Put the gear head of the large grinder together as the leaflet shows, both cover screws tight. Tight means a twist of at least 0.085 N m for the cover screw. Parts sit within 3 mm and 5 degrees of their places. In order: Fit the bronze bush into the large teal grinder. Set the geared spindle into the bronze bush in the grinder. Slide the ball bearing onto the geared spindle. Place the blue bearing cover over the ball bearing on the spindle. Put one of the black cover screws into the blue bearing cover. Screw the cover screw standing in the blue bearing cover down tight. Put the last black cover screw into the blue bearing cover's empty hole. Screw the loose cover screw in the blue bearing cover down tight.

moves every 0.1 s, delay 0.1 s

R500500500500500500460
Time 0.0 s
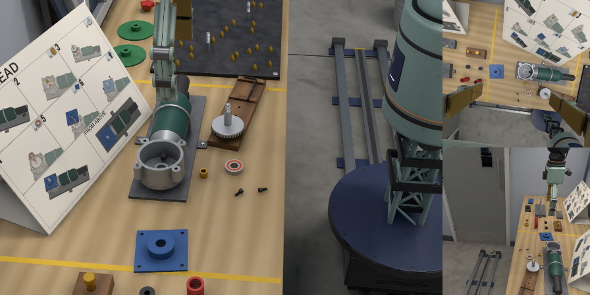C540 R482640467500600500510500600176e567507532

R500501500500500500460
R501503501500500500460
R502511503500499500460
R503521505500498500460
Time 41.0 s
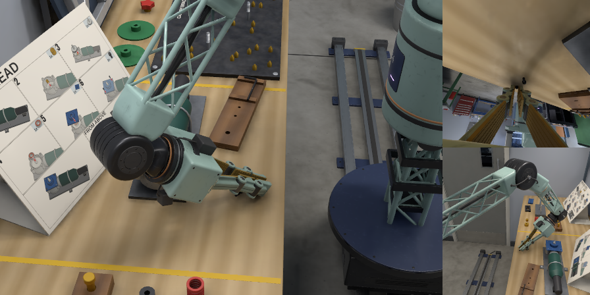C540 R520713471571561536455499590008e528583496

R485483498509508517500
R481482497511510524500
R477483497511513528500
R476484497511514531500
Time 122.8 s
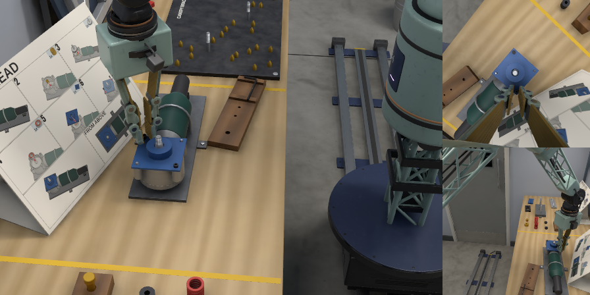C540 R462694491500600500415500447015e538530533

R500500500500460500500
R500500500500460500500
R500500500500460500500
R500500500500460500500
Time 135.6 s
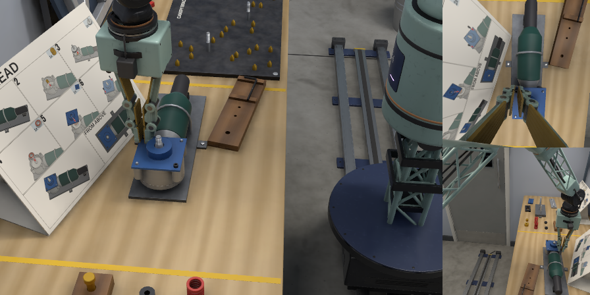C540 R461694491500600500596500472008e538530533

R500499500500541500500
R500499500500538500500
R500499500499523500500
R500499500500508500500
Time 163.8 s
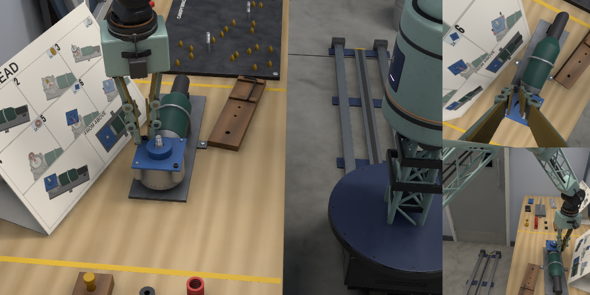C540 R461694491500600500597500526015e538530533

R500501500500459500500
R501501500500459500500
R500501500500459500500
R500501500500459500500
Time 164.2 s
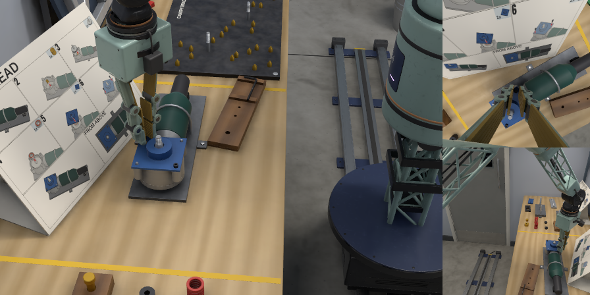C540 R461694491500600500564500577015e538530534

R500501500500459500500
R501501500500459500500
R500501500500470500485
R500501500500500500500
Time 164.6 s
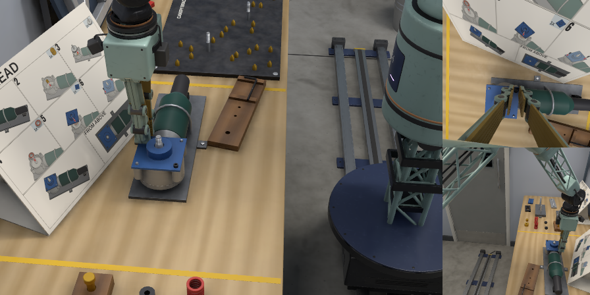C540 R462694491500600500509500600015e538530534

R500501500500529500500
R500501500500541500500
R500501500501542500500
R500501500501543500500
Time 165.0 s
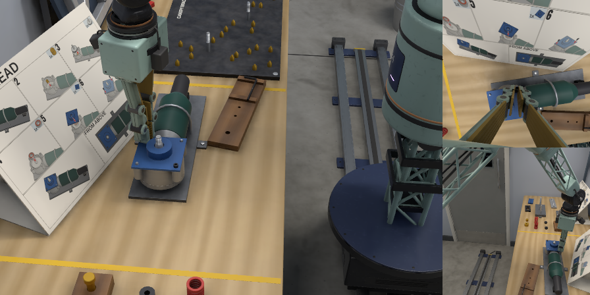C540 R462694491500600500552500585008e538530533

R500501500500543500500
R500501501499542500500
R500501501500530500500
R500501501501514500500
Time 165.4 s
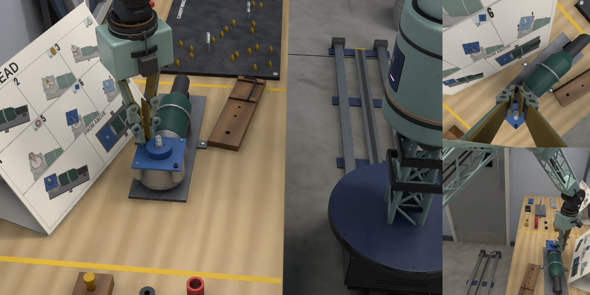C540 R461694491500600499588500547008e538530534

hold
hold
R500501501499517500500
R500501501500535500500
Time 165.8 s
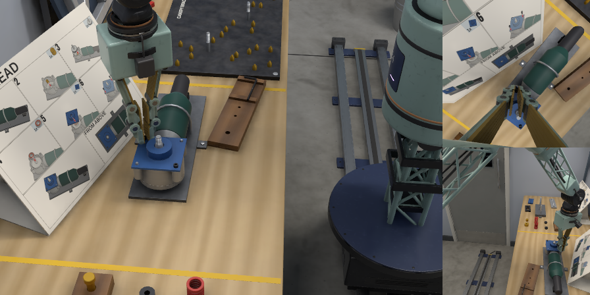C540 R461694491500600500592500540008e538530533

R500501500500536500500
R500502500500519500500
R500502500500506500500
hold
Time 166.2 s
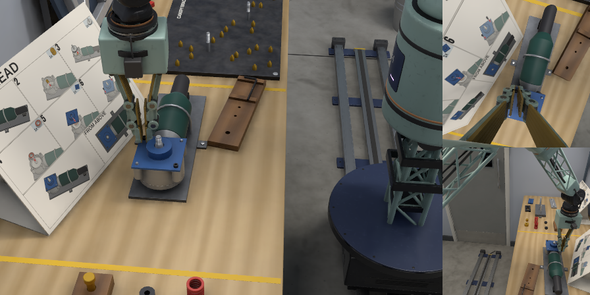C540 R461694491500600500600500502007e538530533

hold
R500500500500500500500
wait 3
R500500500500500500510
R500501500500501500507
hold
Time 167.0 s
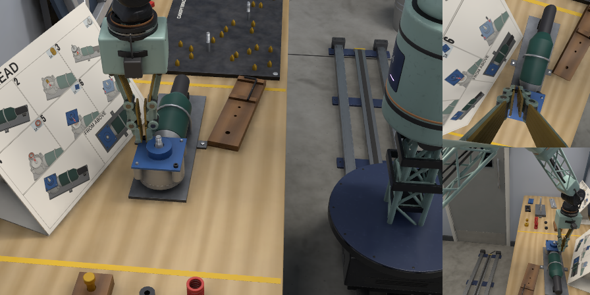C540 R461694491500600500600500502007e538530533

hold
hold
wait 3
R500498500
R501495500
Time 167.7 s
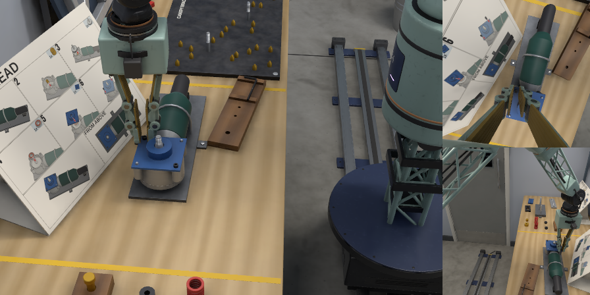C540 R461694491500600500600500501015e538530533

R505488501
R510480502500500500540
R520473504500500500540
R528469506500500500540
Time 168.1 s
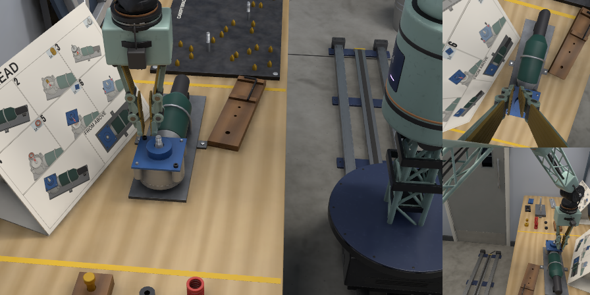C540 R466686492499600500600501501022e544523536

R535469508500500499540
R538470509501500499534
R540471509
R542470509501500498500
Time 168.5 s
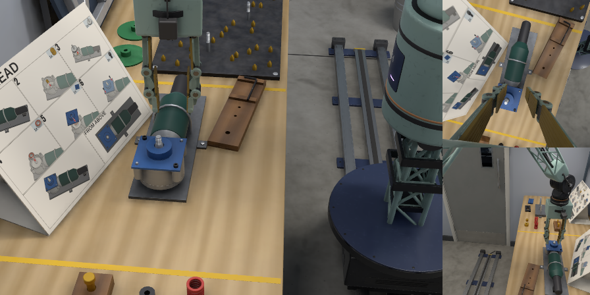C540 R479675495498600499600502501061e554512539

R540471509
R538473509
R532477507
R525482505
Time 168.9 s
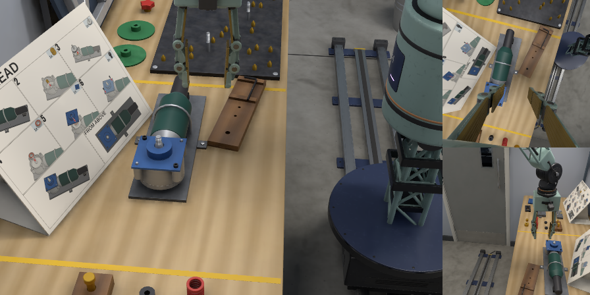C540 R496663499498600499600502501070e570500545

R515489503
R507495502
R502500501
R501500500
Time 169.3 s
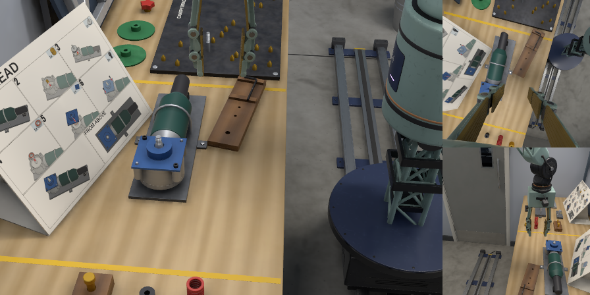C540 R502659500499600500600501501070e577495548

hold
hold
hold
hold
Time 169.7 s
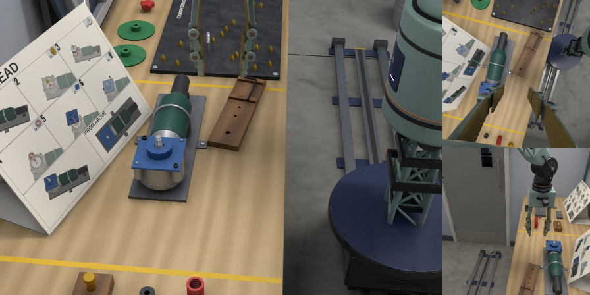C540 R502658500500600500600500501070e576495548

hold
hold
hold
hold
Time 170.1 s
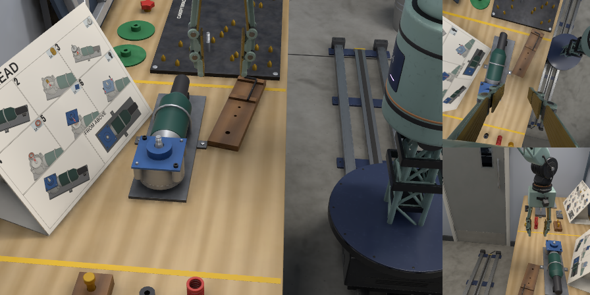C540 R502658500500600500600500501070e576495548

hold
hold
hold
hold
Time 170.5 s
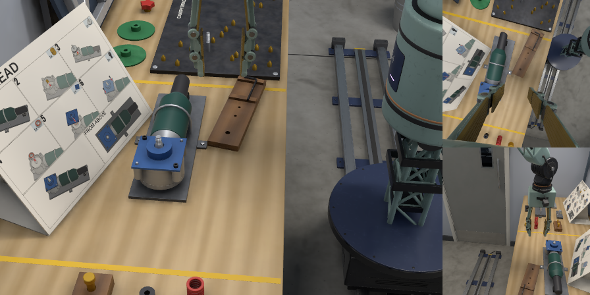C540 R502658500500600500600500501070e576495548

done
